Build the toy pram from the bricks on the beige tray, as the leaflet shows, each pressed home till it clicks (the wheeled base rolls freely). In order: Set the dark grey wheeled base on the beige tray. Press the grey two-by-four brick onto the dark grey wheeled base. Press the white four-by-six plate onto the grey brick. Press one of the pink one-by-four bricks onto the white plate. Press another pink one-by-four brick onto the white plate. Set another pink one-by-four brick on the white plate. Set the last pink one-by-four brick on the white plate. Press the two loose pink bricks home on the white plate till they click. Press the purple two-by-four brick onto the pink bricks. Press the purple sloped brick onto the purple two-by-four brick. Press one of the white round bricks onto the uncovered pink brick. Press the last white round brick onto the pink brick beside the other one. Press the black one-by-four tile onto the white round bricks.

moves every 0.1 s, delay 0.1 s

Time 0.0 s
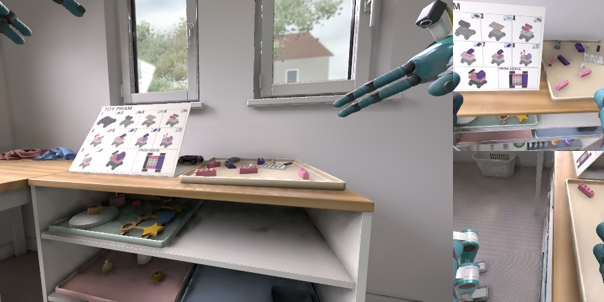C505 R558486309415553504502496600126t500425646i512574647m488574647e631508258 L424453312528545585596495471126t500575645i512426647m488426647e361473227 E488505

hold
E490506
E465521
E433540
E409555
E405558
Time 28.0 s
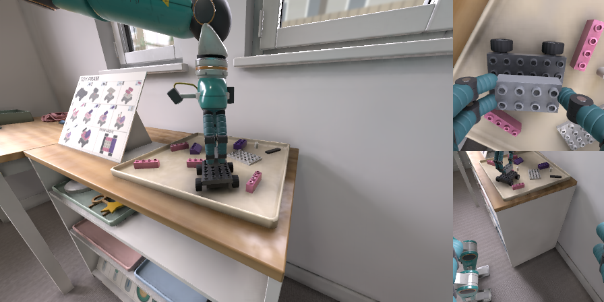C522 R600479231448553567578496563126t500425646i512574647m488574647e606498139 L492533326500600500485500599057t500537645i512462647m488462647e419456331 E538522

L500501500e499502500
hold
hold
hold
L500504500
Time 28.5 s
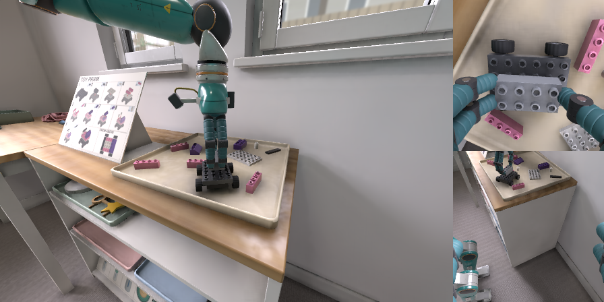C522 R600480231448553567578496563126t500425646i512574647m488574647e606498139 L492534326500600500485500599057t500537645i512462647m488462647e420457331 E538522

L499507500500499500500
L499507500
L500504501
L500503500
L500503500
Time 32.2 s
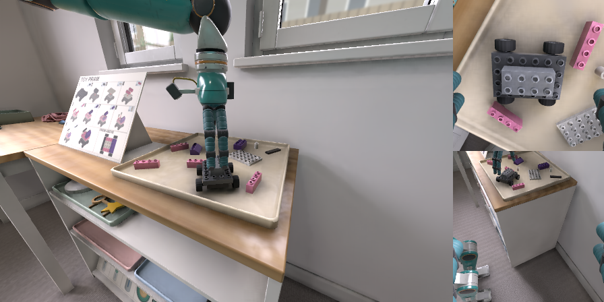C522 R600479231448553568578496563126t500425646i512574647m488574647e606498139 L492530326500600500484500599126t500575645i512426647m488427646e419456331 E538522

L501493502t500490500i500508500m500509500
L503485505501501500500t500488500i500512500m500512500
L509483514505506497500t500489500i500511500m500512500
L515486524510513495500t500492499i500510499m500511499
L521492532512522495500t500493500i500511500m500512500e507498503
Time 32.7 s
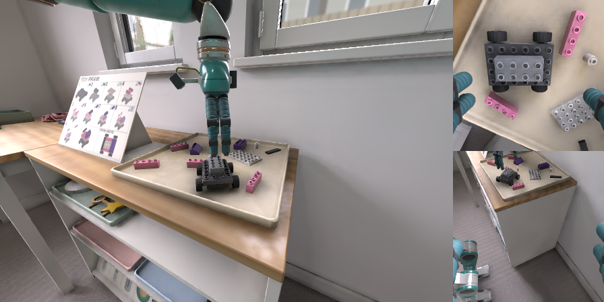C522 R600480231448553568578496563126t500425646i512574647m488574647e606498139 L495524330503600505490495599107t500563646i512439647m488440647e419455331 E538522

L524498535512529497500t500494500i500511500m500512500e511499505
L524502537510532500500t500494500i500512500m500513498
L523505537507533503500t500493500i500511497m500511495
L523510536501533506500t500492500m500506497
L521517533496531509500t500491500i500505496m500502498
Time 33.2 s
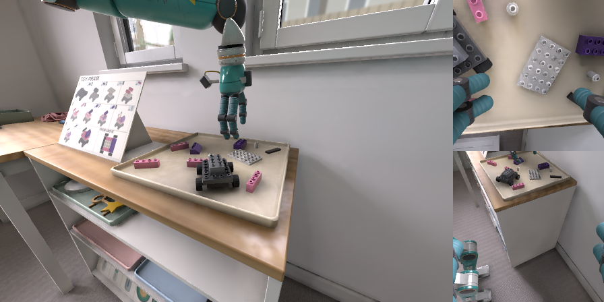C522 R600479231448553568578496563126t500425646i512574647m488574647e606498139 L509525352510598515548481586076t500551646i512457645m488459643e429457334 E538522

L516525524491526510500t500491496i500502497m500500499
L510531514489519510500t500499500i500503499m500503499
L504529506492510506500t500491500i500510498m500510498
L500522502497504502500t500496500i500502500m500502500
L499512500t500487498i500506499m500505500
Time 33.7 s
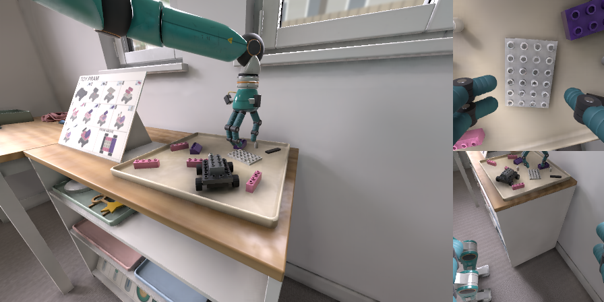C522 R600479231448553567578496563126t500425646i512574647m488574647e606498139 L513537359500600499572500569060t500542645i512465642m488465641e443465337 E538522

Lt500483496i500508499m500508499
Lt500487497i500508498m500508498
Lt500509500i500494500m500494500
Lt500514499i500489501m500489501
hold
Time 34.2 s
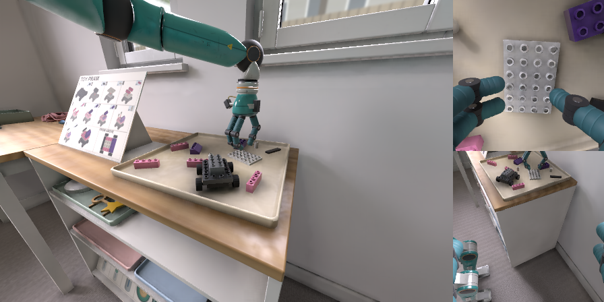C522 R600479231448553568578496563126t500425646i512574647m488574647e606498139 L513539359500600500572500569048t500533642i512467641m488467641e443466337 E538522

L500501501t500505498
L501508501
L501515501
L501517500
L500516500
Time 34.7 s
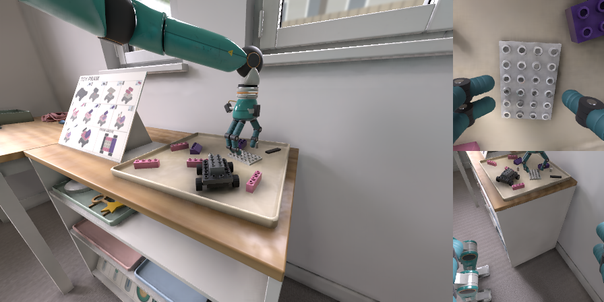C522 R600479231448553568578496563126t500425646i512574647m488574647e606498139 L513543359500600500572500569063t500541640i512460642m488460642e444468337 E538522

L500513500501500500500
L500510500
L500505500
hold
hold
L499503500t500496495i500508489m500508489
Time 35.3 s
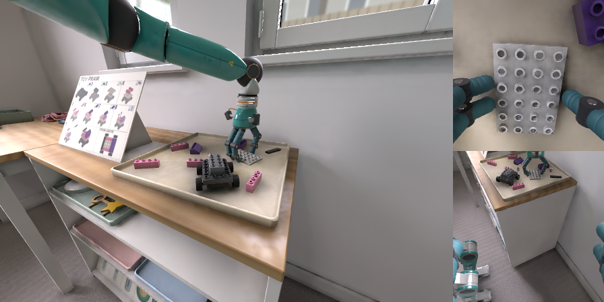C522 R600479231448553568578496563126t500425646i512574647m488574647e606498139 L514548359500600500572500569064t500541640i512460642m488460641e445471338 E538522

L500505500t500488489i500512489m500512489
L500505500i500511491m500511491
L500503500t500494500i500497504m500498504
L500503500t500501507i500498505m500498505
L499504500i500499504m500499504
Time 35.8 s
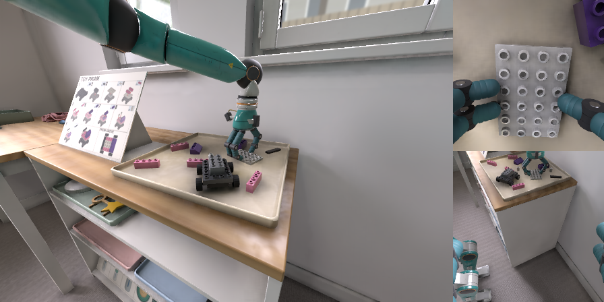C522 R600479231448553568578496563126t500425646i512574647m488574647e606498139 L514549359501600501572499569051t500535634i512466635m488467634e445471338 E538522

Lt500498501i500504498m500503498
L498506499t500498498i500504496m500504496
L498499499
L498487499500501500500
L499470498506505496500
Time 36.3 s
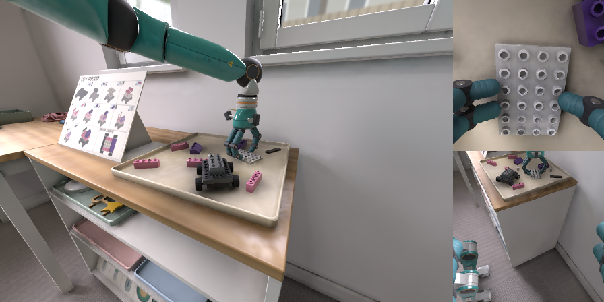C522 R600479231448553567578496563126t500425646i512574647m488574647e606498139 L513548359500600501573499569052t500536635i512467634m488467633e444471337 E538522

L498458493512510493500e472471496
L491455477512518494500e468471494
L485459461508525498500e466473491
L480473448502528503500
L478485444497527506500
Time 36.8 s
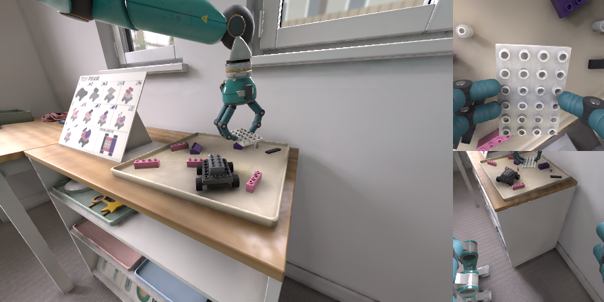C522 R600480231448553568578495563126t500425646i512574647m488574647e606499139 L509528347511598516589483542051t500536635i512467633m488467633e430460335 E538522

L479503448491522508500t500496498
L484509459489516507500
L490516475491508504500
L496518488
L499512496
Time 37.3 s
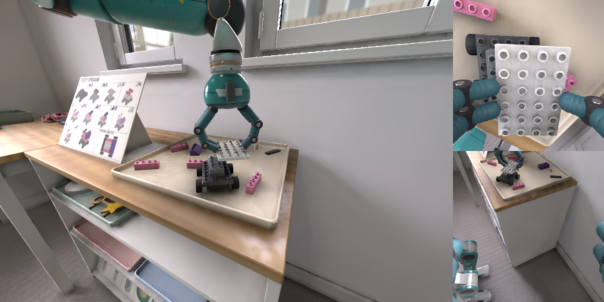C522 R600480231448553567578496563126t500425646i512574647m488574647e606498139 L500532326505600501599495516053t500537635i512467633m488467633e425459333 E538522

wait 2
L500500500
L499500500
L493501501
L486502502
L483502502
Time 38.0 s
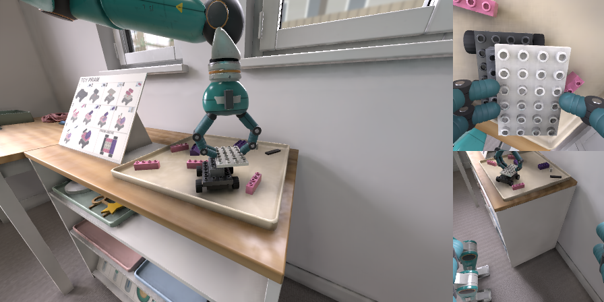C522 R600480231448553568578496563126t500425646i512574647m488574647e606498139 L499534325504600500599496516053t500537635i512467633m488467633e424459333 E538522

L484503501
L489503501
L494504501
L497503500
hold
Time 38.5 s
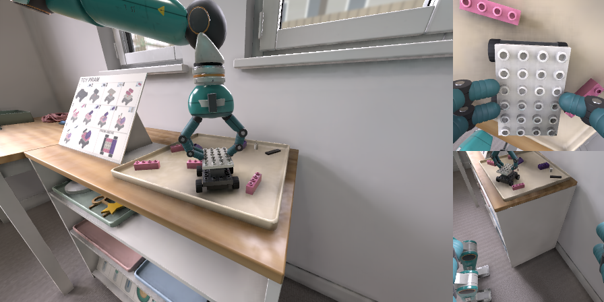C522 R600480231448553568578496563126t500425646i512574647m488574647e606498139 L493535326505600500599495516053t500537635i512467633m488467633e418458330 E538522

hold
hold
L501501500
L501502500
L501503500
L500503500
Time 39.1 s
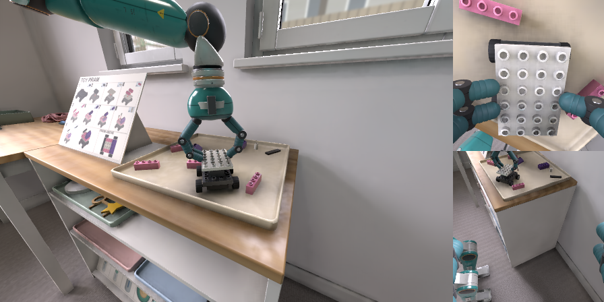C522 R600480231448553568578496563126t500425646i512574647m488574647e606498139 L492536326504600500599496516053t500537635i512467633m488467633e418458330 E538522

L500504500
L500505500
L500507500
L499510500
L499511499
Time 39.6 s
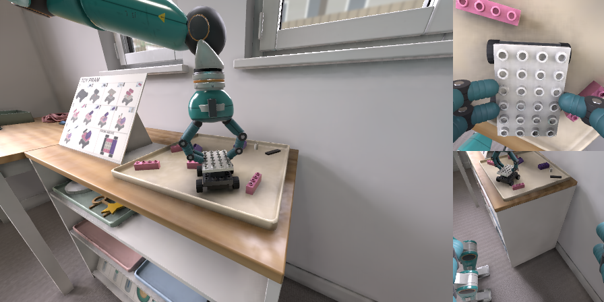C522 R600480231448553568578496563126t500425646i512574647m488574647e606498139 L493537327505600501599495516053t500536634i512466633m488466632e418459331 E538522

L499512499
L499513499
L499511500
hold
hold
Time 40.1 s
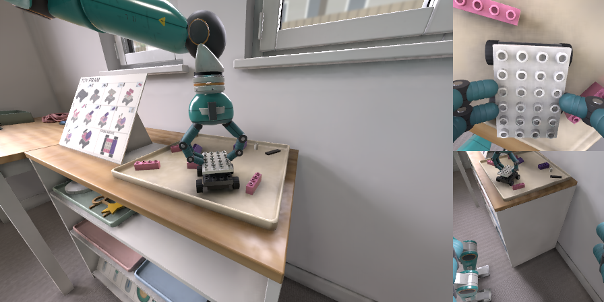C522 R600480231448553568578496563126t500425646i512574647m488574647e606498139 L493538327505600501599495516053t500536633i512466632m488466632e418459331 E538522

hold
hold
hold
hold
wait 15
L499504500t500498500i500502500m500502500
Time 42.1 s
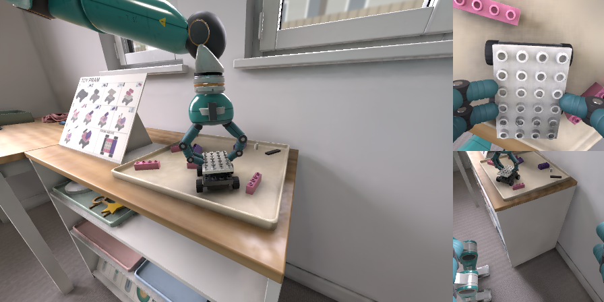C522 R600480231448553568578496563126t500425646i512574647m488574647e606498139 L493539326505600501599495516053t500536633i512466632m488466632e418459331 E538522

L499499500t500499500i500501500m500501500
L499499500t500500501i500498502m500498502
L499499499t500503504i500497504m500497504
L499496499500500501500t500504505i500496505m500496505
L500492500500500502500t500506508i500493510m500493510e503494501
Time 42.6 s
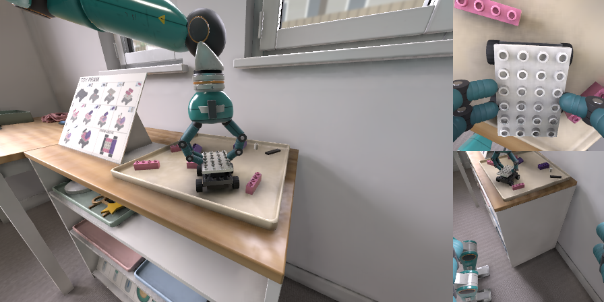C522 R600480231448553568578496563126t500425646i512574647m488574647e606498139 L492538326505600501599495516056t500537635i512464634m488464634e418459331 E538522

L501487500500500503500t500507509i500497508m500497508
L501483500500500503500t500503505i500496506m500496506
L500487500499500502500i500499503m500499503
hold
hold
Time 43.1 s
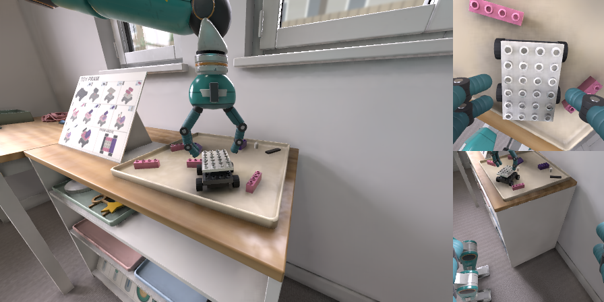C522 R600479231448553568578495563126t500425646i512574647m488574647e606498139 L492530326500600500599499516071t500545645i512457645m488457644e419455331 E538522

hold
hold
hold
L502493500t500495494i500508489m500509489
L505485500501499500500t500490488i500512485m500512485
L511484499502490499500t500488487i500511488m500511488
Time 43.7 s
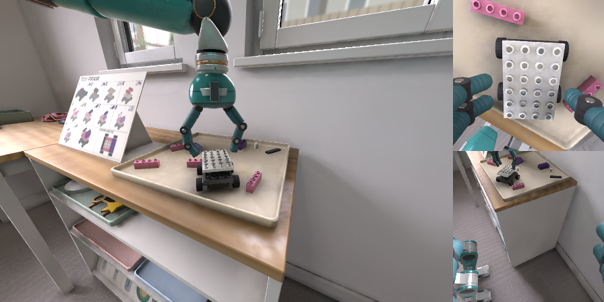C522 R600479231448553568578496563126t500425646i512574647m488574647e606498139 L493529326500600500599500516066t500543643i512460643m488460643e420455331 E538522

L515488498502479498500t500491491i500510494m500510494
L516492498502471497500i500510498m500510498
L515497498502467497500t500497498i500506499m500506499
L514499497502466497500t500496500i500505500m500505500e512498504
L513500498501465496500t500495500i500505500m500505500
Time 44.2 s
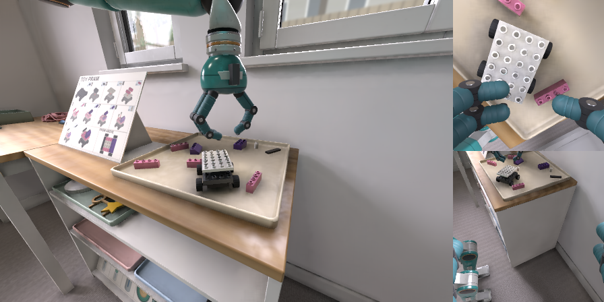C522 R600479231448553568578496563126t500425646i512574647m488574647e606498139 L500524325503600504585495552035t500529629i512476631m488477630e425455333 E538522

L512501499499465496500t500492500
L511503498498465498500t500495500
L511501498498465498500t500496500m500501500
L511502499498465498500t500501500i500501500m500501500
L511503499498465498500t500498498i500504498m500504498
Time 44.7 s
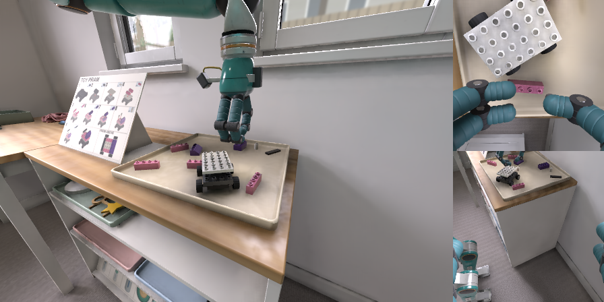C522 R600480231448553567578496563126t500425646i512574647m488574647e606498139 L506525324505600506536493593023t500521629i512481631m488482630e431456334 E538522

L511503498499465498500t500499500i500501500m500501500e512501503
L511504499499465497500i500499500m500499500e512499502
L510505499498465497500t500499501i500498501m500498501
L509506499497465498500
L508509499497465499500
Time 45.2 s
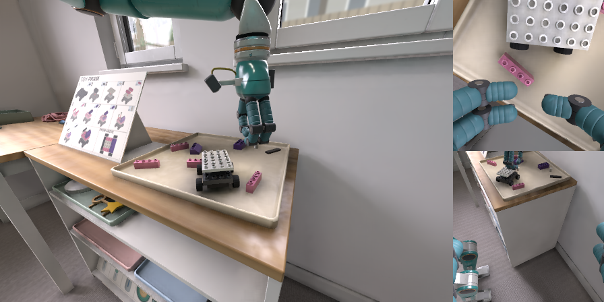C522 R600479231448553568578496563126t500425646i512574647m488574647e606498139 L512526324505600506472496596021t500520629i512482630m488482630e436457336 E538522

L508511499497465500500
L507513499497465501500
L505516499496467502500
L503519500497472502500
L502520500498483502500e507508501
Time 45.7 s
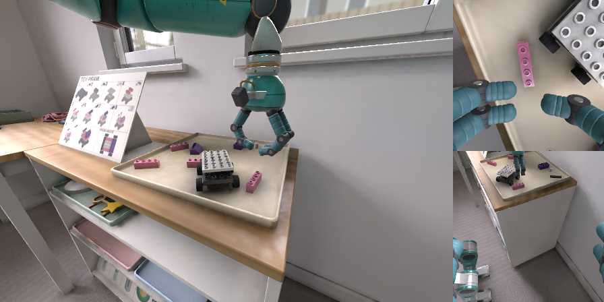C522 R600479231448553568578496563126t500425646i512574647m488574647e606498139 L516532323502600502420500560021t500520630i512482631m488482630e442462337 E538522

L501519500e504506501
L500511500
hold
hold
L500500500
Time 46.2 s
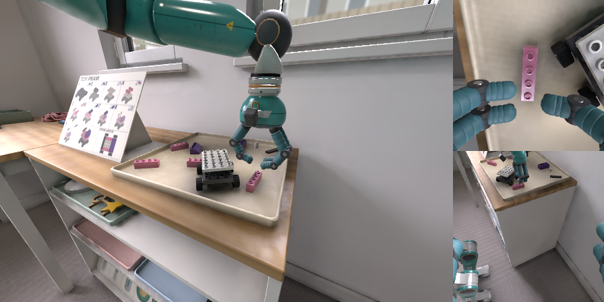C522 R600479231448553568578496563126t500425646i512574647m488574647e606498139 L516539323500600500412500548021t500520630i512482631m488482630e445465338 E538522

L500502500
L499507500
L499512499
L499514499500501499500
L500514500
